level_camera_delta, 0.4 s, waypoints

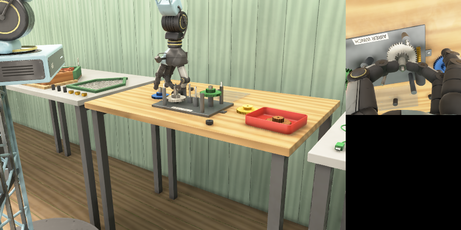R -2 313 1351, -3 100 3, -63 -4 78, 12, tips 0 -21 158, 30 96 176, 0 14 160, -30 96 176. Base. Camera 387, -1 30 95, 100 3 0

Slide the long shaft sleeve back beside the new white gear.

R500500500500501500504t500498500i500500500m500502500r500500500 B500500500
